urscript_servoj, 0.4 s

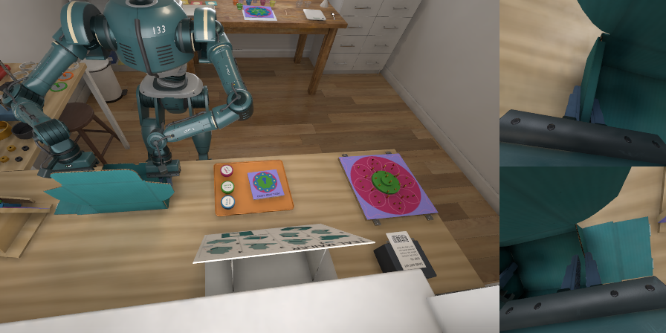R joints 57 38 -58 97 59 -89 46, 520 -176 100, 23 9 -97, 6 -100 -8, 10. L joints 72 23 -100 96 43 -73 89, 502 56 20, 46 2 -89, 6 -100 1, 10. Torso joints 362. Base. Camera 943 296 774, -59 8 -80, 6 100 6
servoj([0.9889, 0.6618, -1.0155, 1.6931, 1.0269, -1.5602, 0.7961]) # right
rq_move(231) # right
servoj([1.2547, 0.3965, -1.7423, 1.6831, 0.7455, -1.2693, 1.5540]) # left
rq_move(232) # left
set_torso([0.362])
set_base([0.000, 0.000, 0.0000])

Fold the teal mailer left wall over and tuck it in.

servoj([0.9922, 0.6570, -1.0159, 1.6818, 1.0292, -1.5608, 0.7904]) # right
servoj([1.2210, 0.3998, -1.7662, 1.6623, 0.6907, -1.2249, 1.5728]) # left
rq_move(236) # left
set_torso([0.361])
set_base([0.000, 0.000, 0.0003])
